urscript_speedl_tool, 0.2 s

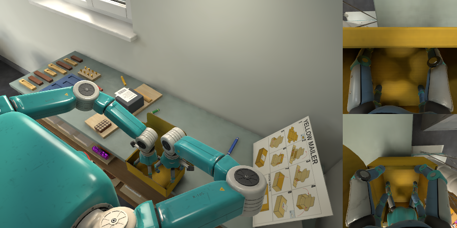R 20 804 451, -3 100 2, -99 -3 -16, 84, tips 0 -48 123, 48 0 124, 0 49 123, -48 0 123. L -75 886 512, 0 100 1, -17 -1 99, 126, tips 0 73 123, 73 0 123, 0 -73 123, -73 0 123. Base. Camera 1699, 2 72 70, 100 -3 0

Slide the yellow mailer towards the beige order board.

speedl(in_tool([0.003, 0.004, -0.007, -0.05, -0.04, -0.01]), a=5) # right
rq_move(87) # right
set_thumb([0.000, 0.000, 0.000]) # right
set_index([0.004, 0.000, -0.005]) # right
set_middle([0.000, 0.000, 0.000]) # right
set_ring([0.000, 0.000, 0.000]) # right
speedl(in_tool([0.000, 0.000, 0.000, 0.00, 0.00, 0.00]), a=5) # left
rq_move(0) # left
set_thumb([0.000, 0.000, 0.000]) # left
set_index([0.000, 0.000, 0.000]) # left
set_middle([0.000, 0.000, 0.000]) # left
set_ring([0.000, 0.000, 0.000]) # left
set_base([0.000, 0.000, 0.00])
